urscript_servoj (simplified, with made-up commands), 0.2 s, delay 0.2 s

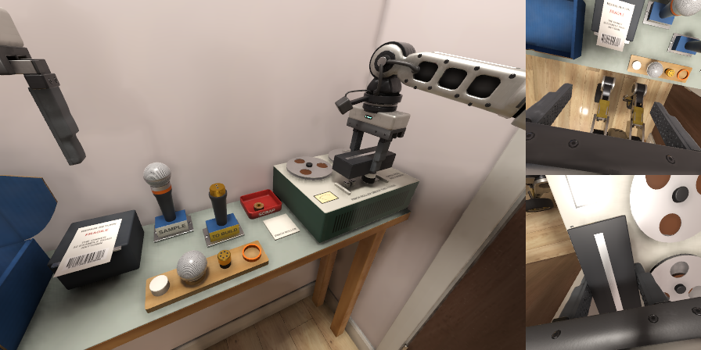R joints 130 68 -116 86 -77 102 105, 432 -431 921, 1 0 -100, 100 2 1, 54. L joints 146 30 -113 92 -43 98 -125, 381 132 1050, 0 0 -100, 0 -100 0, 110. Torso joints 235. Base. Camera 123 -35 1133, 80 -34 -50, -39 -92 0
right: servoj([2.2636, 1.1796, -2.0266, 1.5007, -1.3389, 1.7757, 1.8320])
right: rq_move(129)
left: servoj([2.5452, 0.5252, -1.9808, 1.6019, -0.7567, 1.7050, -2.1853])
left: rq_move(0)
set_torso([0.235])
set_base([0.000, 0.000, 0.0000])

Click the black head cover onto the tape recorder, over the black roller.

right: servoj([2.2770, 1.2104, -2.0215, 1.5396, -1.3435, 1.7938, 1.8449])
right: rq_move(152)
left: servoj([2.5458, 0.5255, -1.9807, 1.6029, -0.7571, 1.7046, -2.1848])
set_base([0.000, 0.000, -0.0001])
